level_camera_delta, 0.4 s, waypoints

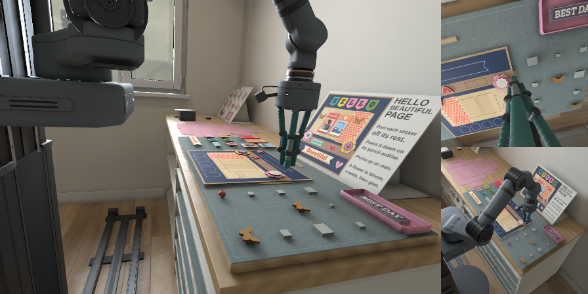R 185 174 581, -1 100 -1, 71 0 -70, 15. Base. Camera 251, 2 25 97, 100 -7 0

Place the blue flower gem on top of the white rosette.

R482506533500406501495 B500500500
